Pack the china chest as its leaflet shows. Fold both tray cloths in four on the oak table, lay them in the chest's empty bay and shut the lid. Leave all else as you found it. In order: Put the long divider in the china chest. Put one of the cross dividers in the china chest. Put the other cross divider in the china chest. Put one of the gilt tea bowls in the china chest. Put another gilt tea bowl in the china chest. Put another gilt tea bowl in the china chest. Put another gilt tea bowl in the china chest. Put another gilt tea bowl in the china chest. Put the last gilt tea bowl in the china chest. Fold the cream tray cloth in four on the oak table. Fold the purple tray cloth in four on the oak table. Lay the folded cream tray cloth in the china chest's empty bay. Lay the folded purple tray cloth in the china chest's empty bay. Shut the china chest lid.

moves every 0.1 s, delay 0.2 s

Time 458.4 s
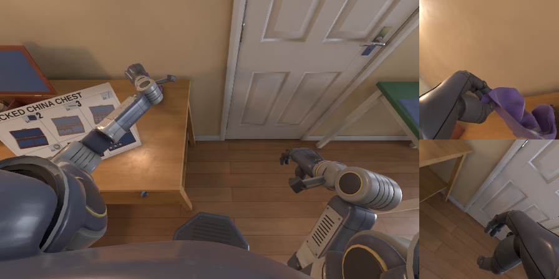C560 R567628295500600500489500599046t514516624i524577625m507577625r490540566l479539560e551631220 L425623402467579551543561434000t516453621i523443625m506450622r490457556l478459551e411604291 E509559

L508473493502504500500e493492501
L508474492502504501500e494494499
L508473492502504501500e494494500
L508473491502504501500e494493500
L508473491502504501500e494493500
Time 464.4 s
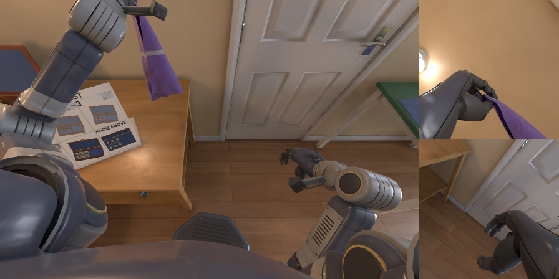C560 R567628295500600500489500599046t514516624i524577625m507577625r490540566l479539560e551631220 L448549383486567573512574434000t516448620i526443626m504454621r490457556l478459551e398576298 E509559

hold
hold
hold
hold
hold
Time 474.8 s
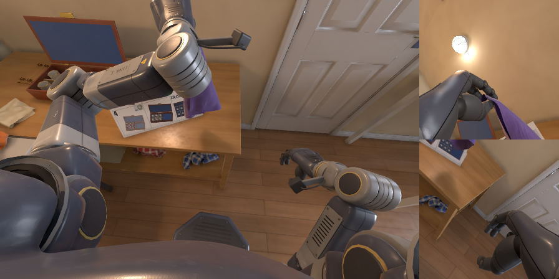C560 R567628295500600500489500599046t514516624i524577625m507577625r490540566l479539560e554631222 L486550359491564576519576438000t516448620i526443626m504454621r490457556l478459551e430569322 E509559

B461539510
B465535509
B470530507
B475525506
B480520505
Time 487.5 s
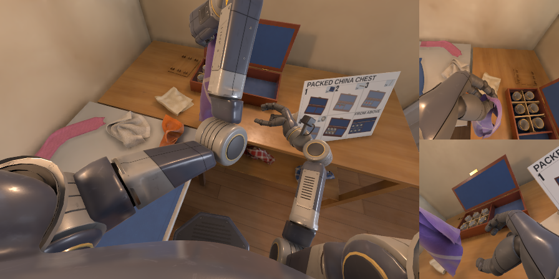C560 R551622350419535548550497587055t515512624i524582625m507582625r490540566l479539560e554633233 L504564378526574563596475490000t516447620i526442626m504454621r490457556l478459551e508580294 E509559

R493499504503503505500 L501501500500496495500
R496499502502502503500 L500500500501498497500
R498499500
L499500499
hold
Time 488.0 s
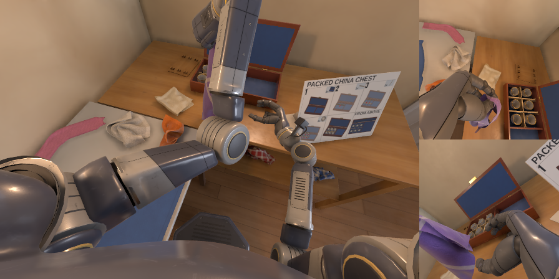C560 R548622354419521555556500583056t515511624i524582625m507582625r490540566l479539560e555633231 L505566380529570566593463498000t516447620i526442626m504454621r490457556l478459551e509579294 E509559

hold
hold
hold
R498499499 L498499498
L497499499
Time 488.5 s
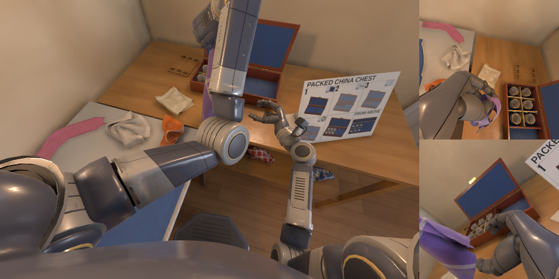C560 R547622354419521555556500583056t515511624i524582625m507582625r490540566l479539560e555633231 L506566380529569566593463498000t516447620i526442626m504454621r490457556l478459551e509579294 E509559

hold
hold
hold
hold
R499499499
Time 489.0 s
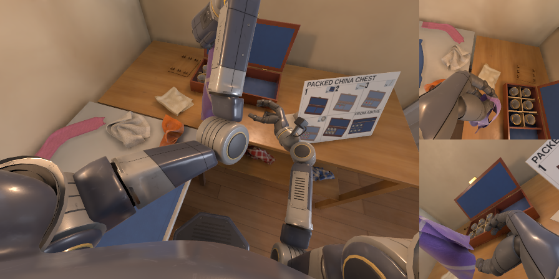C560 R547622354419521555556500583056t515511624i524582625m507582625r490540566l479539560e555633231 L505566380529569566593463498000t516447620i526442626m504454621r490457556l478459551e509579294 E509559

hold
hold
hold
R498501503 L499500498
R496503507501501501500t500501500i500499500m500499500
R493506512502503502500t500506500i499497500m499497500r500500499l500500499
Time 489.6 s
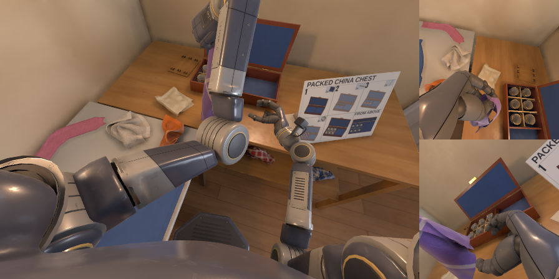C560 R547622354419521555556500583056t515511624i524582625m507582625r490540566l479539560e555633231 L505566380529569566593463498000t516447620i526442626m504454621r490457556l478459551e509579294 E509559

R491508516503504503500t500502500i500497500r499500500l499500500
R490509518503504504500t500508499i500496499m500496499r500500499l500500499
R490509519503504504500t500501500i500498500m500498500r500500501l500500501
R490509520503504503500t500504500i500498500m500498500r500501500l501500500
R490509519503504503500t500499500i500500501m500501500r500500501 L499499499
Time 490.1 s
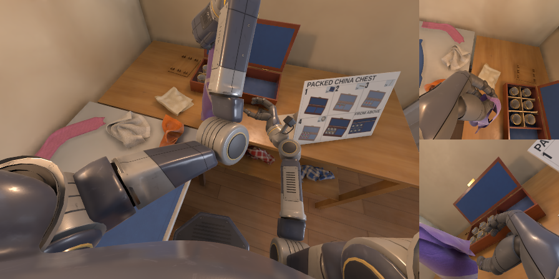C560 R543626363421514560561500580047t515517624i524578625m506579625r490540565l478539559e555633234 L505566380529569566593463498000t516447620i526442626m504454621r490457556l478459551e509579294 E509559

R491509519503504503500i500499500m500499500
R491510519503504503500t500499500m501500500
R490508517502504503500t500505500i500498500m500497500r500500499
R491506515501503502500t500501500m500499500r500501500
R492504512501502501500t500505500i500497500m500498500r500500499
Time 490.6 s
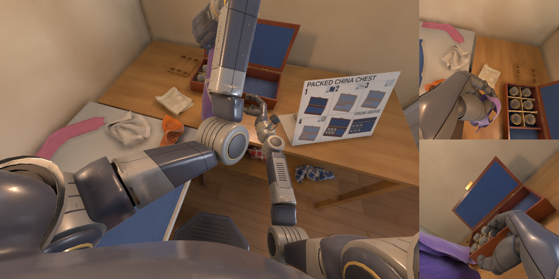C560 R538631375425505566566499575045t515517624i524577625m507578625r490540566l479539559e555632242 L505566380529569566593463498000t516447620i526442626m504454621r490457556l478459551e509579294 E509559

R492502509t500498500i500499500m500500501r500500501
R492500508i500501500m500500501
R493500507i500501500m500501500
R495500505m500500499
R496500503
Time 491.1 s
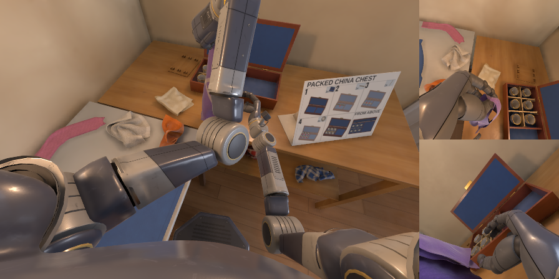C560 R534633381427504568568500573043t515518624i524576625m506576626r490540566l479539559e552631249 L505566380529569566593463498000t516447620i526442626m504454621r490457556l478459551e509579294 E509559

hold
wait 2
R499499500
R497499501
R495499503
R494499503
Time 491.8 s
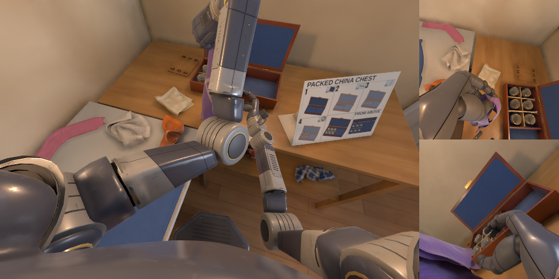C560 R533633383427504568568500573043t515518624i524576625m506576625r490540567l479539559e551630251 L505566380529569566593463498000t516447620i526442626m504454621r490457556l478459551e509579294 E509559

R493498503
R493498502
R493499500
R493499499
R492499498
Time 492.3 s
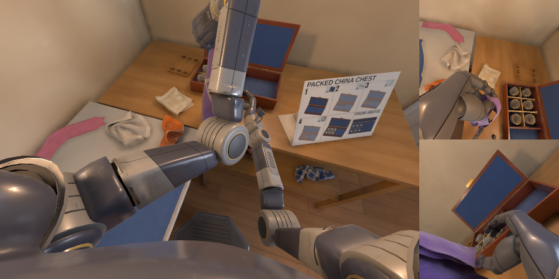C560 R530633385427504568568500573043t515518624i524576625m506576625r490540567l479539559e549630253 L505566380529569566593463498000t516447620i526442626m504454621r490457556l478459551e509579294 E509559

R492499498
R492499498
R492499498
R492499498
R493498499
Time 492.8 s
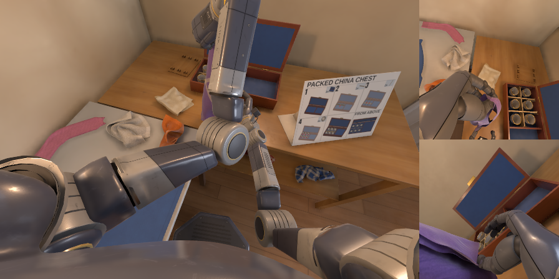C560 R526633384427504568568500573043t515518624i524576625m506576625r490540567l479539559e547630253 L505566380529569566593463498000t516447620i526442626m504454621r490457556l478459551e509579294 E509559

R495498499
R496499499
hold
hold
hold
